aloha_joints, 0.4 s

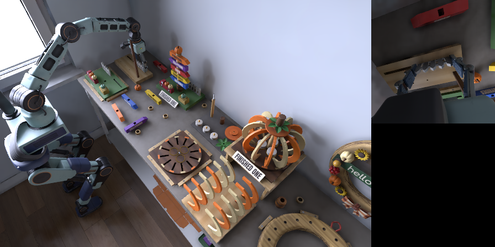R joints -20 56 -26 57 23 70 -2, 675 92 52, 0 1 -100, -1 -100 -1, 99. Torso joints 220. Base. Camera 90 -1091 1053, 39 49 -78, 77 -64 -1
[-0.347, 0.985, -0.446, 0.999, 0.397, 1.227, -0.035, 0.72, 0.220, 0.000, 0.000, 0.000]

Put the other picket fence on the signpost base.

[-0.348, 0.940, -0.451, 0.961, 0.379, 1.305, -0.018, 0.63, 0.220, 0.000, 0.000, 0.000]
